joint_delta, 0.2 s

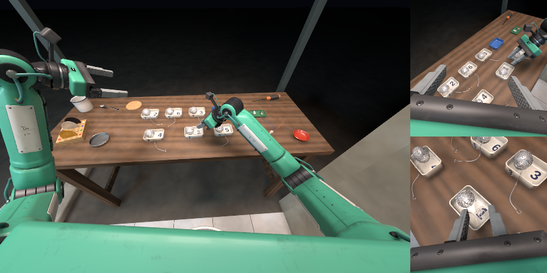R joints 46 15 -45 99 -129 75 -8, 637 47 79, 33 61 -73, 88 -47 1, 34. L joints 36 44 9 121 -101 90 -19, 563 330 326, 66 -57 -49, -72 -65 -22, 110. Torso joints 569. Camera 133 5 558, 66 3 -75, 4 -100 0

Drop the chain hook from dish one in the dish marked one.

R518529522553533545524500
